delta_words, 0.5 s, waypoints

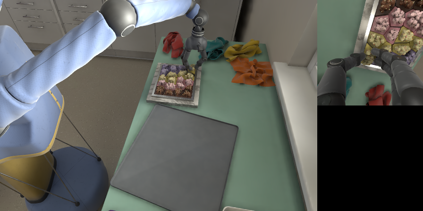R 160 757 1010, -7 100 -6, -100 -8 -6, 19, tips 0 -24 176, 15 12 178, -15 23 178. Base. Camera 835, -2 73 69, 100 3 0

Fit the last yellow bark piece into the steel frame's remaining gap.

R right 1 down 14 away 1 tipaway 0 close 15t500508497i500495498m500492498
